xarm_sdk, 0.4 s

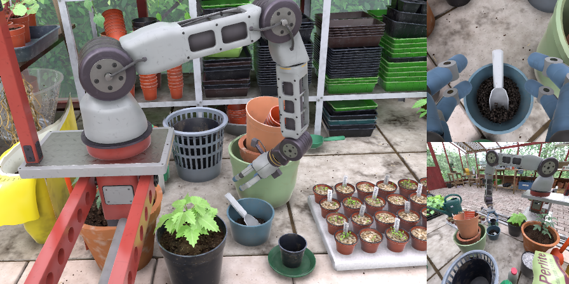R 582 -333 439, 44 56 -71, 80 -60 2, 69, tips 19 -43 146, 18 43 146, -18 43 146, -18 -42 146. Base. Camera -613 -281 1200, 89 4 -46, 2 -100 -5
arm.set_servo_cartesian([582.5, -333.1, 438.6, 178.6, -45.0, 53.9])
arm.set_gripper_position(467)
arm.move_thumb(18.6, -42.6, 146.3)
arm.move_index(18.4, 42.7, 146.5)
arm.move_middle(-18.4, 42.5, 146.3)
arm.move_ring(-18.4, -42.5, 146.3)
base.move(0.0, 0.0, 0.0)

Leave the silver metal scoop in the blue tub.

finish()
